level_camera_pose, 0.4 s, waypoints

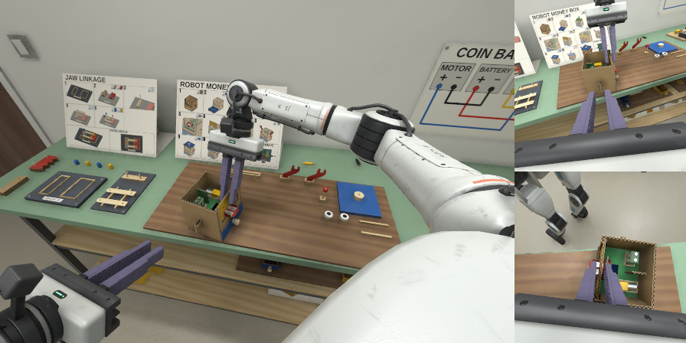R -77 438 415, -17 91 -38, -92 -1 40, 16. L -204 398 235, 34 46 82, 92 0 -38, 20. Base. Head -39 40. Camera 558, 0 64 77, 100 0 0
R481609354483591462408499540016 L449600309534546582592500462020 B500500500 E500500

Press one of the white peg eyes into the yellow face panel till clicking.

R481606354483591462408499540016 L449597310533549580592500462024
